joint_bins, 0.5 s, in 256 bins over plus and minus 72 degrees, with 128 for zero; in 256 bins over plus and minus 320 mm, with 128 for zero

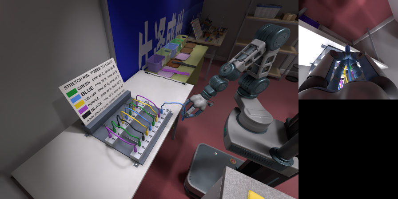R joints 67 -112 6 141 3 0 -42, 410 112 885, 42 35 -84, -1 92 38, 2, tips 0 -9 157, 8 0 159, 0 12 159, -13 0 159. Torso joints 558. Base. Camera 326 731 1515, 37 -66 -66, -87 -49 1

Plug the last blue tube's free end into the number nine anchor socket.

118 172 140 84 105 165 104 0 128 128 128 128 128 128 128 128 128 128 128 128 128 128 128 128
